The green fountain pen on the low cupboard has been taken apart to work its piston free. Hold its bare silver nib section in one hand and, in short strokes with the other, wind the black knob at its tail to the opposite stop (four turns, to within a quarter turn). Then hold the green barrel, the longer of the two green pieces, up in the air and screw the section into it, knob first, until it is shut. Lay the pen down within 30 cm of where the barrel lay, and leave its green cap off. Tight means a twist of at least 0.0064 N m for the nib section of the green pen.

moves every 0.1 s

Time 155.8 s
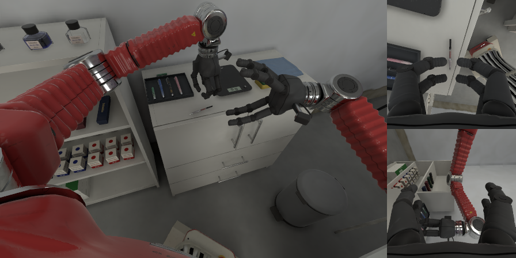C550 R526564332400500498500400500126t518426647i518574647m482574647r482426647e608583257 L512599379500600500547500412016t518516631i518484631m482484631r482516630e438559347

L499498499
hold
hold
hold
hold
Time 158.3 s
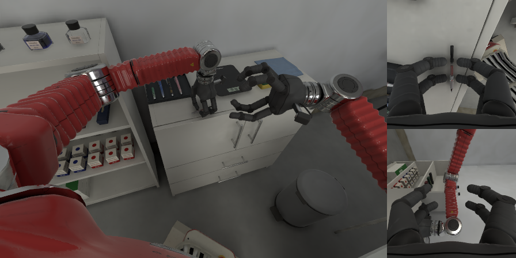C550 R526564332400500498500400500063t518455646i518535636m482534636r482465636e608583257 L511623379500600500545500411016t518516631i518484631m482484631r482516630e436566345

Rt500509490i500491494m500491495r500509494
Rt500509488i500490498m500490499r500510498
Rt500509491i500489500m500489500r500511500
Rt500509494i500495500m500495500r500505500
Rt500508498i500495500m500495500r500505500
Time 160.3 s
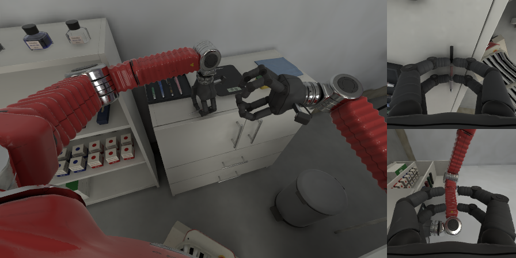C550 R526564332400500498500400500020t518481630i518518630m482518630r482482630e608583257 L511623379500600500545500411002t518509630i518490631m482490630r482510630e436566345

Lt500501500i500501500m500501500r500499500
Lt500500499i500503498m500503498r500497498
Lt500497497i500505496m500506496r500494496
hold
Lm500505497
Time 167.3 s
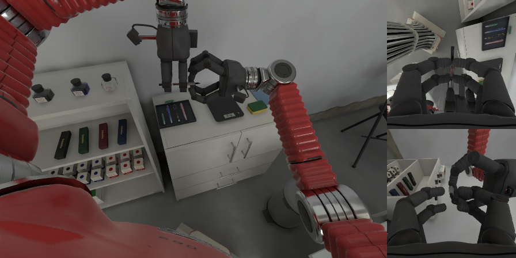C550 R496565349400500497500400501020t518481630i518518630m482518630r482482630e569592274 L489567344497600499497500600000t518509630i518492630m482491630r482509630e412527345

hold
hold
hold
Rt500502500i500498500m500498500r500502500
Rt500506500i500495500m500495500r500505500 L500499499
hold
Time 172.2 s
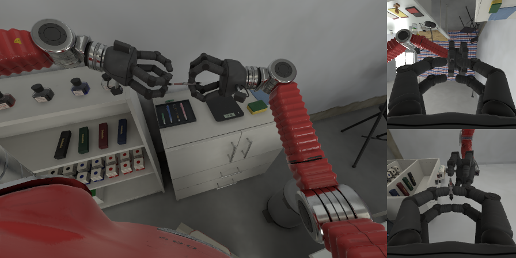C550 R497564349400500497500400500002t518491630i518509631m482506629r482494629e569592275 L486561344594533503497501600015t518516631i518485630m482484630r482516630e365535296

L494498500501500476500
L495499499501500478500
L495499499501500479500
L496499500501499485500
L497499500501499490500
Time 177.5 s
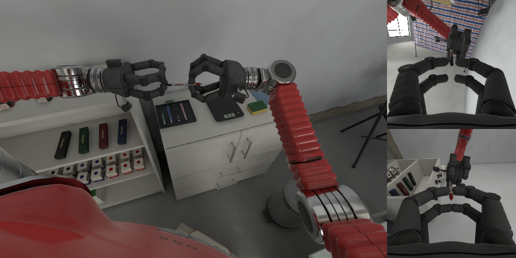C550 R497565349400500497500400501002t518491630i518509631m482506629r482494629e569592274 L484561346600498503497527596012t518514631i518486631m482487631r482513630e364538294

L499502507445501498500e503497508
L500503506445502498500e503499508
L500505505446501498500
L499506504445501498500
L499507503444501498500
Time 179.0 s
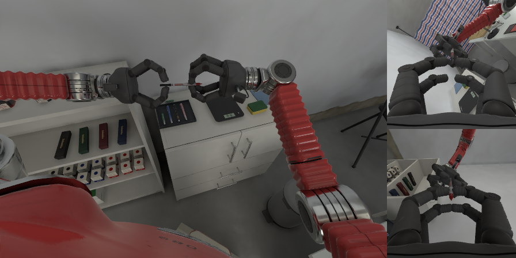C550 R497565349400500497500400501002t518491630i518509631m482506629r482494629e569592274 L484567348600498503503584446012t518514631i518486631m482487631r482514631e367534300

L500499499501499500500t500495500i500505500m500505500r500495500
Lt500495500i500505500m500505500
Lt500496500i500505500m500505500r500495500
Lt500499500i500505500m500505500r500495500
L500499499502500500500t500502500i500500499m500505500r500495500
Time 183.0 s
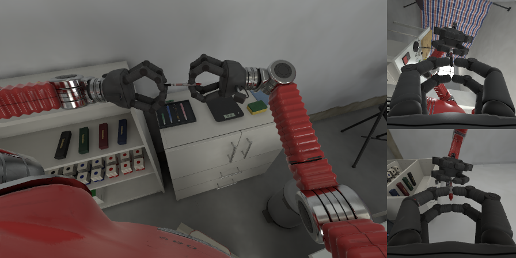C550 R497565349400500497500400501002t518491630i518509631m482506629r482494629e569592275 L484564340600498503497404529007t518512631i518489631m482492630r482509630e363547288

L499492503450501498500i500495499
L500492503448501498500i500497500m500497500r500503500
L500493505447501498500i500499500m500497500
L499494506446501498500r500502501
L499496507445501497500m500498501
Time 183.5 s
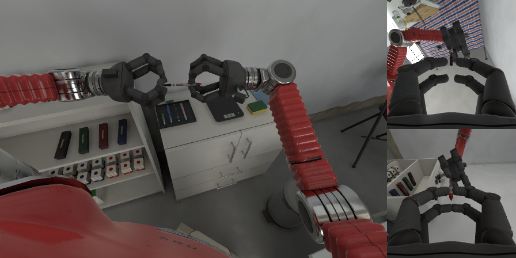C550 R497565349400500497500400501002t518491630i518509631m482506629r482494629e569592274 L484561343600498503496468595013t518514631i518486631m482487630r482513630e363539292

L500497508444501497500e502494508
L500499508445501498500e503497509
L499500508445501498500
L499502506445501498500
L500504506445501498500
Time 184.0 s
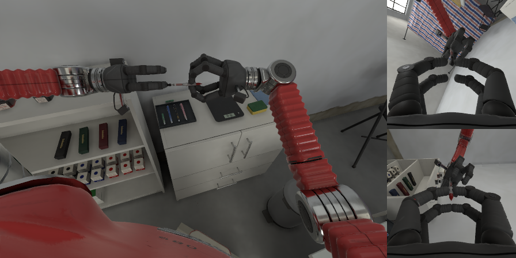C550 R497565349400500497500400501002t518491630i518509631m482506629r482494629e569592275 L484562347600498504498563578013t518514631i518486631m482486631r482514631e365536296

L500505505446502498500
L500506504446501497500
L500506502446501498500
L500507500445501498500
L499507499447501498500
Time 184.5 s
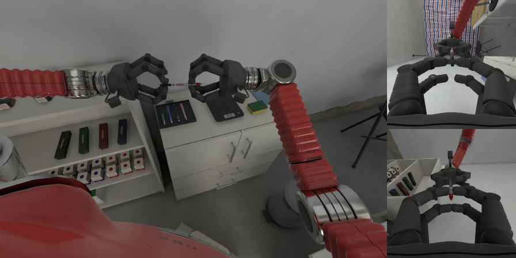C550 R497565349400500497500400501002t518491630i518509631m482506629r482494629e569592275 L484566349600498504502600491013t518514631i518486631m482486631r482514631e366534299

L500506498451501498500
L500504498464501498500
L500502498477501499500e500503501
L500500499488500500500
hold
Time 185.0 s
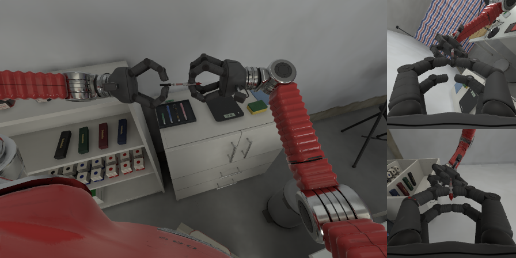C550 R497565349400500497500400501002t518491630i518509631m482506629r482494629e569592274 L484567348600498504504584446013t518514631i518486631m482486631r482514631e367534300

hold
hold
L499499499t500498500i500502500m500502500r500498500
L499499498501501499500t500494500i500505500m500505500r500495500
L500499498i500505500m500505500r500495500
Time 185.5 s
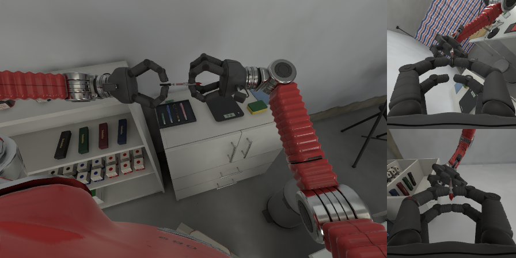C550 R497565349400500497500400501002t518491630i518509631m482506629r482494629e569591275 L484567348600497503504584447006t518511631i518488631m482489631r482511631e366534300

Lt500496500i500505500m500505500r500495500
Lt500496500i500505500m500505500r500495500
L500499500502500500500t500500499i500502499m500501499r500499499
L500498500507500501500t500499498i500504497m500503497r500497497
L500497500516499501500t500498497i500506496m500504496r500496496
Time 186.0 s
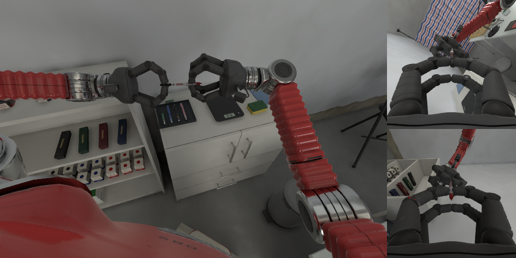C550 R497565349400500497500400501002t518491630i518509631m482506629r482494629e569592275 L484567348600498503503588452001t518509630i518492630m482493629r482507630e367534300

L499494501530499501500t500496498m500506497r500494497
L499492501542499501500t500496498i500506497
L499491500549499502500
L499491499553499502500t500496498i500507497m500506497r500494497
L500491497556499502500t500495497i500507496m500507496r500493496
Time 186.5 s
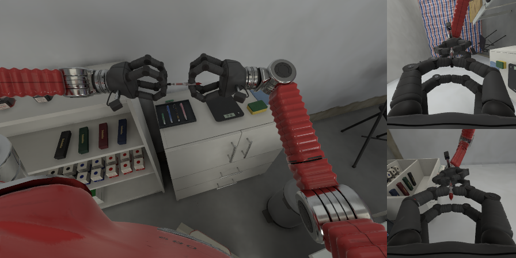C550 R496565349400500497500400501002t518491630i518509631m482506629r482494629e569592275 L484564348600498503501595531000t518508630i518492630m482494629r482506629e366534299

L500491495556499502500
L499492494555499502500i500508496e496505492
L499493493554499502500e496507491
Re500500500 L500495492555499502500e496507491
L500496492554498502500
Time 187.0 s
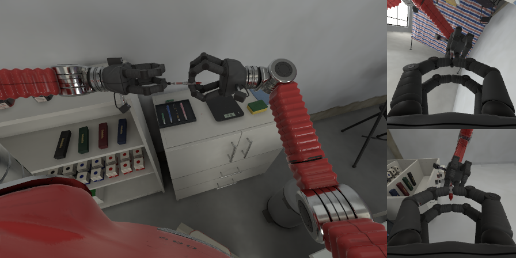C550 R497564349400500497500400501002t518491630i518509631m482506629r482494629e569592275 L484560345600498503498526597000t518508630i518492630m482494629r482506629e364536295

L500497491555499502500
L500500491554499502500
L500501492555499502500
L500502492555499502500e498512491
L500503492555499502500e499514492
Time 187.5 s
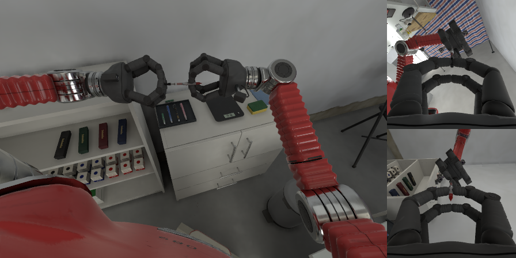C550 R497564349400500497500400501002t518491630i518509631m482506629r482494629e569592275 L484561341600498503497434575000t518508630i518492630m482494629r482506629e363540291

L500504494555499502500e499516492
L500506496552499502500e499513494
L500506497549499502500e500513495
L500505498537499501500
L500502499524499501500
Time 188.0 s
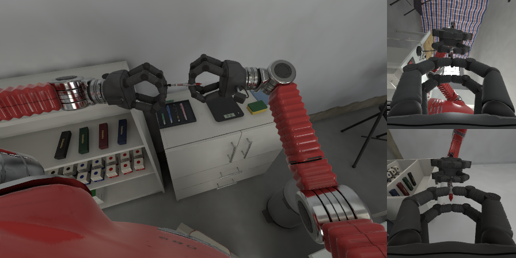C550 R497565349400500497500400501002t518491630i518509631m482506629r482494629e569592274 L484565340600498503498400505000t518508630i518492630m482494629r482506629e363548288

L500501499512500500500
L500499499504500500500
hold
L499498499500500500500
L499499499
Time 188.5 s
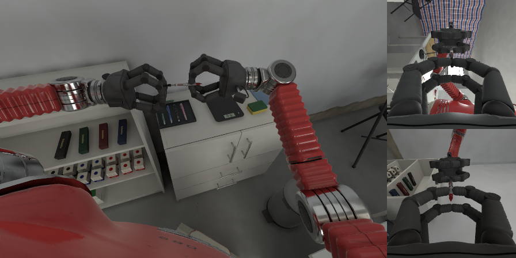C550 R497565349400500497500400501002t518491630i518509631m482506629r482494629e569592275 L484565340600498503498400498000t518508630i518492631m482494629r482506629e363549288

hold
hold
Lt500498499i500504498m500503499r500497499
Lt500501500i500501500m500501500r500499500
L500499500i500499500m500499500r500501500
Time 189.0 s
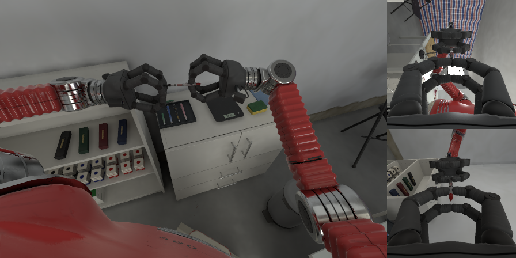C550 R497565349400500497500400501002t518491630i518509631m482506629r482494629e569592275 L484565340600498503498400498001t518510631i518492631m482494630r482507630e363549288

hold
L500498500496500500500t500501499i500499499m500499499r500501499
L500497499489500499500t500502500i500498500m500498500r500502500
L500495499476501499500t500505500i500495500m500496500r500504500
L499493500462501499500t500503500
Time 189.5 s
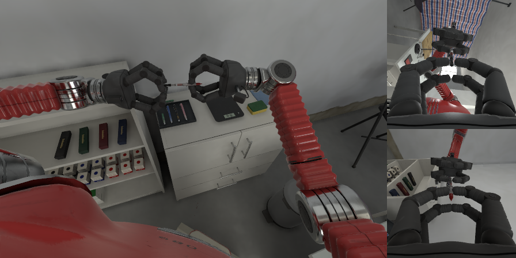C550 R497565349400500497500400501002t518491630i518509631m482506629r482494629e569592275 L484564340600498503497402522009t518513630i518488631m482490630r482510630e363547288

L499492502453501498500m500496500r500504500
L500492504448501498500
L500493505447501498500m500498501r500502501
L499493506445501498500
L499495507445501498500m500499501r500501501e502494506
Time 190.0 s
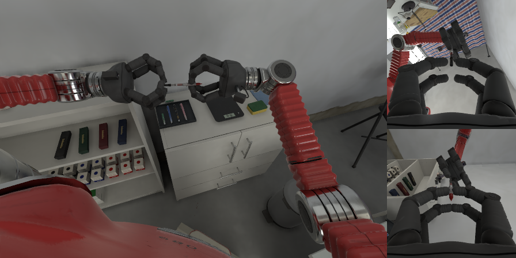C550 R497565349400500497500400501002t518491630i518509631m482506629r482494629e569592274 L484561343600498503496461592012t518514630i518486631m482487631r482513631e363539291

L499496507445501498500m500499500r500501500e502494508
L500498508445501497500e502494509
L500500508445501498500
L500502508445501498500
L499503506445501498500
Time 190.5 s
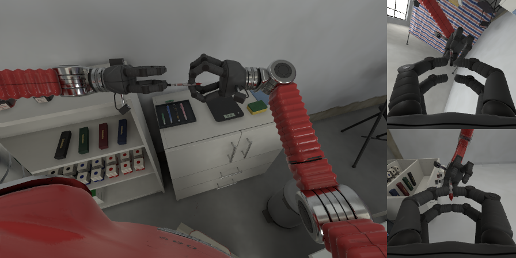C550 R497565349400500497500400501002t518491630i518509631m482506629r482494629e569592274 L484562347600498503498556583012t518514630i518486631m482486630r482514631e365536296

L499504505445501498500
L500505504446501498500
L500507503445501498500
L500507502446501498500
L500507500447501498500
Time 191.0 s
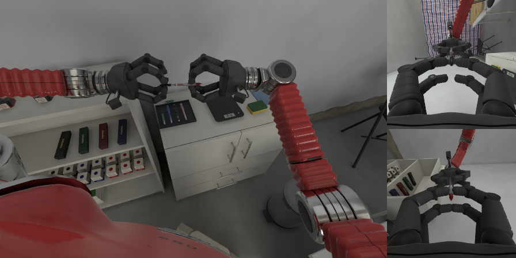C550 R497565349400500497500400501002t518491630i518509631m482506629r482494629e569592274 L484565349600498503501600510012t518514630i518486631m482486630r482514631e366534299

L500506498449501498500
L500505497458501498500e500502502
L500503498471501498500
L500501498484500499500
hold
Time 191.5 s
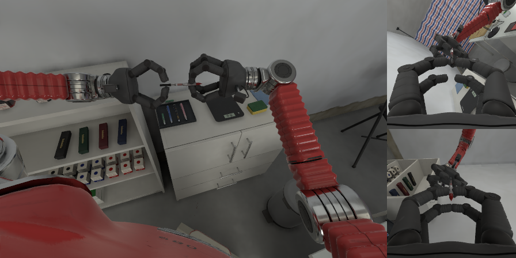C550 R497565349400500497500400501002t518491630i518509631m482506629r482494629e569592274 L484568348600498503504585447012t518514630i518486631m482486630r482514631e367534300

L499499499499500500500
hold
Li500501500
L500498500t500496501i500504500m500504500r500496500
L501498500500500500500t500495501i500505500m500505500r500495500
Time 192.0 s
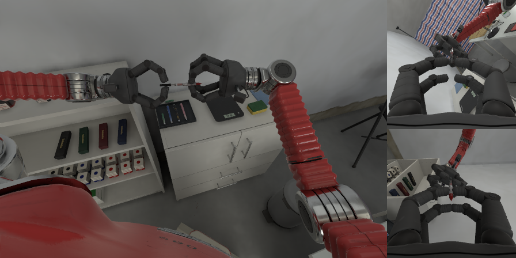C550 R497565349400500497500400501002t518491630i518509631m482506629r482494629e569592274 L484568348600498503504585447008t518512631i518488631m482488631r482512631e367534300

Li500505500m500505500r500495500
L500498499t500496500i500505500m500505500r500495500
Lt500501500i500501500m500505500r500495500
Lt500500499i500502499m500501500r500499500
L500498500504500500500t500498498i500505497m500503498r500497498
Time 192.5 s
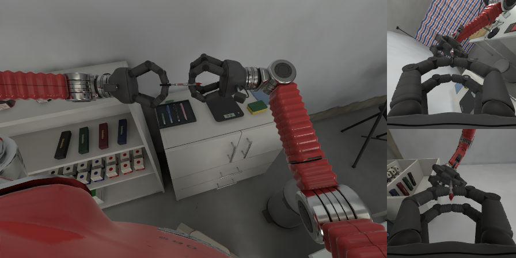C550 R497565349400500497500400501002t518491630i518509631m482506629r482494629e569592275 L484567348600498503504585447003t518510631i518491631m482493631r482507631e367534301

L500497500511500501500t500495497i500508496m500505496r500495496
L499496501524499501500t500494496i500508495m500507495r500493495
L499493501537499501500
L499491500547499502500t500494497i500508496
L499491499552499502500
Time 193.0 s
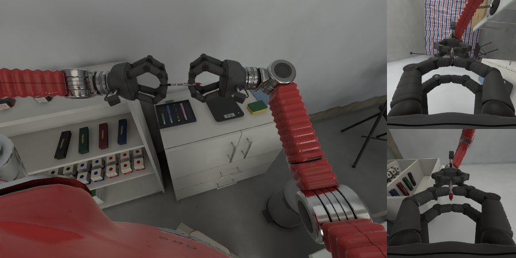C550 R496565349400500497500400501002t518491630i518509631m482506629r482494629e569592274 L484565349600498503502600504000t518509630i518493630m482494629r482506629e366534300

L500491498554499502500
L500491496555499502500
Re499500500 L499492495555499502500e497505492
L499493493555499502500e496507492
L500494493555498502500e496506492
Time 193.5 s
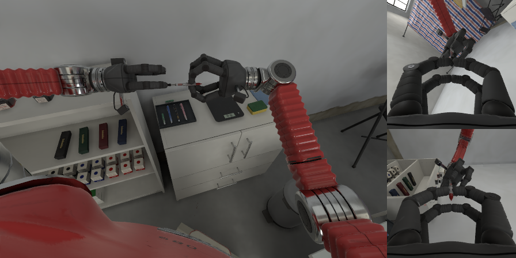C550 R497565349400500497500400501002t518491630i518509631m482506629r482494629e569592274 L484561347600498503498552586000t518508630i518492631m482494629r482506629e365536296

L500496492554498502500e497504492
Re500500500 L500497491555499502500e497507492
L500498491554499502500
L500500491554499502500
L500503492555499502500
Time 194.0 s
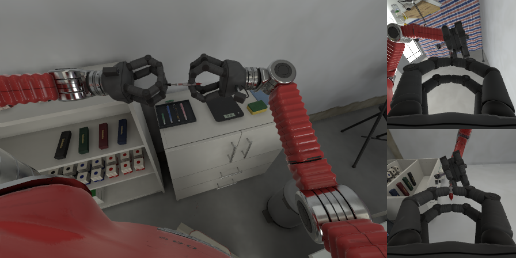C550 R497565349400500497500400501002t518491630i518509631m482506629r482494629e569592275 L484561342600498503496457590000t518508630i518492631m482494629r482506629e363539292

L500503493555499502500
L500504494554499502500e499514493
L500505494554499502500
L500506496552499502500
L500505498541499502500
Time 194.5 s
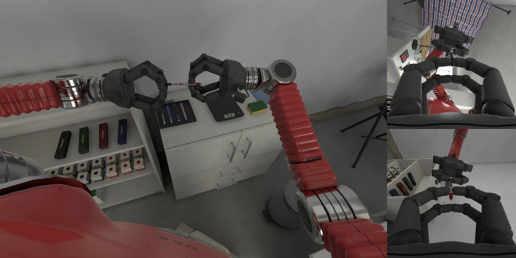C550 R497565349400500497500400501002t518491630i518509631m482506629r482494629e569592275 L485564340600498503497402518000t518508630i518492631m482494629r482506629e363545289

L500503499528499501500
L500501499516499500500
L499500499507500500500
hold
hold
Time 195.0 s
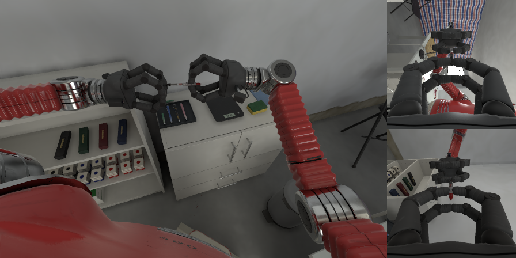C550 R496565349400500497500400501002t518491630i518509631m482506629r482494629e569592275 L484565340600498503498400498000t518508631i518492631m482494629r482506629e363547288

hold
Lt500495497i500509494
Lt500497498i500506496m500505498r500495498
L500498499t500499499i500502499m500501499r500499499
Lt500501500i500500501m500499500r500501500
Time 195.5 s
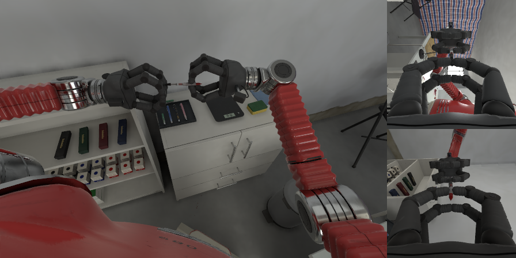C550 R497565349400500497500400501002t518491630i518509631m482506629r482494629e569592274 L485565340600498503498400498001t518509631i518492631m482494629r482506629e363547288

Li500499500
L500498500498500500500t500501500i500499500m500499500r500501500
L500498500492500500500m500499500r500501500
L500496500483500499500t500503500i500497500m500497500r500503500
L500494500469500499500t500504499i500494499m500495500r500505500
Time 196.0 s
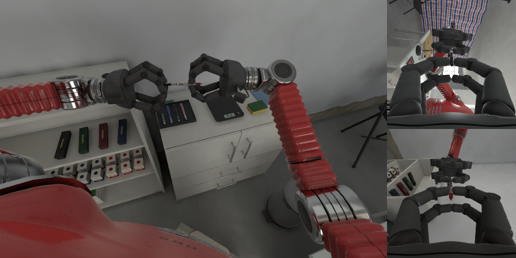C550 R497565349400500497500400501002t518491630i518509631m482506629r482494629e569592274 L485564340600498503497401515007t518512631i518489631m482491630r482509630e363546289

L500492501457501498500t500503500m500495501r500505501
L499492503449501498500i500498500
L499493504447501498500
L499493505446501498500m500499500r500501500e502491506
L500494506446501498500m500499500r500501500e502493507
